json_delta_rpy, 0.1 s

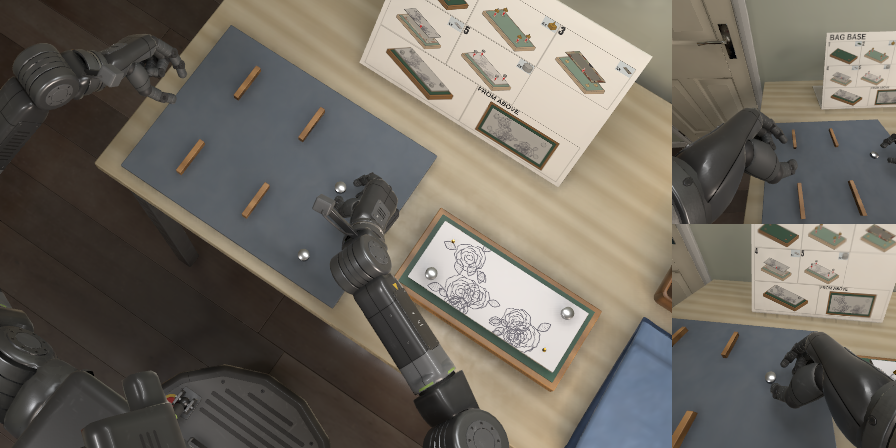R 557 53 47, 11 55 -83, 98 -18 0, 16, tips 16 25 124, 15 69 126, 6 43 74, -10 40 66, -22 39 60. L 506 358 192, 15 -55 -82, -96 -27 0, 17, tips 15 -25 125, 15 -69 125, 6 -43 74, -10 -40 66, -21 -39 59. Base. Camera 165 -166 1498, 22 14 -97, 57 -82 1

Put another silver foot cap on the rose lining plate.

{"right": {"position": {"x": 1.4, "y": 2.8, "z": -2.9}}}
